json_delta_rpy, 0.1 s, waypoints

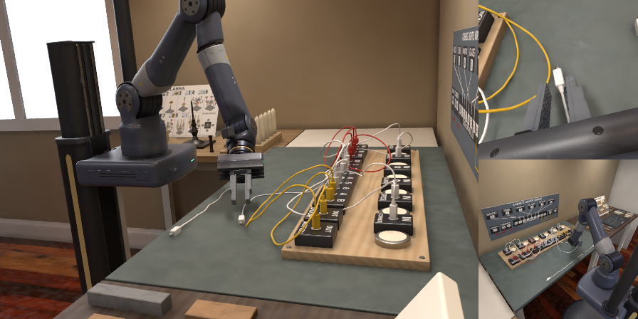R 465 -262 865, 22 -78 -59, -96 -27 0, 21. Base. Camera 815 -1194 1187, -34 91 -22, 94 33 -7

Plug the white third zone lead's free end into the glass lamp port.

{"arm": {"position": {"x": 1.9, "y": -11.3, "z": -6.4}, "rotation": {"roll": 0.3, "pitch": 0.1, "yaw": -0.7}}, "base": {"forward": 0.5, "left": 0.5, "turn_left": 0.0}}
